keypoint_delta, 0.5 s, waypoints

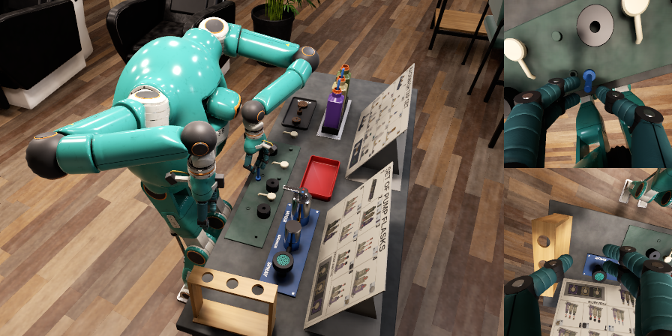R -105 774 658, 0 100 0, 5 0 100, 36, tips 0 -27 145, 12 26 147, -12 26 147. L 19 1003 1072, 6 100 1, -64 5 -76, 18, tips 0 18 146, 12 -17 147, -12 -17 146. Base. Camera 1866, 0 69 73, 100 0 0

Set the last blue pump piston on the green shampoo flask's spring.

R500500500500500504500500495t500500500i500500500m500500500 L500500500510499511490500488t500492500i500510499m500507500 B500500500
